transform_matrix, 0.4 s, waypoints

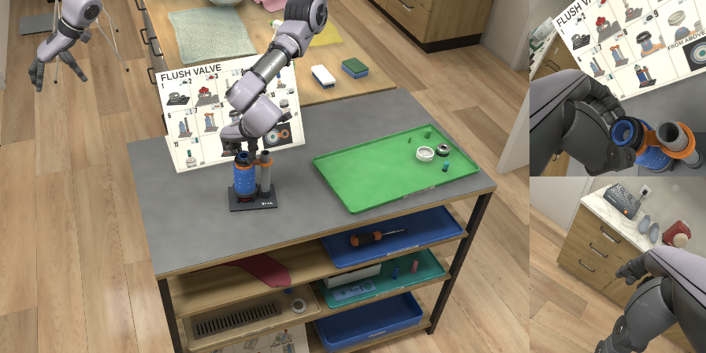R 704 -141 1159, 0 0 -100, 87 -50 0, 96, tips 15 -12 123, 26 105 124, 5 106 125, -16 106 122, -40 102 103. L 485 316 1021, -1 0 -100, 17 99 0, 40, tips 14 -19 124, 23 -75 126, 5 -74 125, -12 -43 56, -28 -40 51. Base. Camera 1226 1050 1916, -55 -48 -68, -66 75 0
right matrix: 0.499 0.867 -0.002 0.704 0.867 -0.499 -0.001 -0.141 -0.002 -0.001 -1.000 1.159; gripper: 0.096; thumb: 0.015 -0.012 0.123; index: 0.026 0.105 0.124; middle: 0.005 0.106 0.125; ring: -0.016 0.106 0.122; little: -0.040 0.102 0.103
left matrix: -0.986 0.168 -0.009 0.485 0.168 0.986 0.001 0.316 0.009 0.000 -1.000 1.021; gripper: 0.040; thumb: 0.014 -0.019 0.124; index: 0.023 -0.075 0.126; middle: 0.005 -0.074 0.125; ring: -0.012 -0.043 0.056; little: -0.028 -0.040 0.051
base: 0.000 0.000 0.000

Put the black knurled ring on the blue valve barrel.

right matrix: 0.499 0.867 -0.002 0.704 0.867 -0.499 -0.001 -0.141 -0.002 -0.002 -1.000 1.159
left matrix: -0.807 -0.590 -0.001 0.483 -0.590 0.807 0.005 0.317 -0.002 0.005 -1.000 1.026; gripper: 0.048; thumb: 0.016 -0.015 0.125; index: 0.023 -0.079 0.126; middle: 0.005 -0.079 0.125; ring: -0.012 -0.042 0.057; little: -0.027 -0.040 0.051
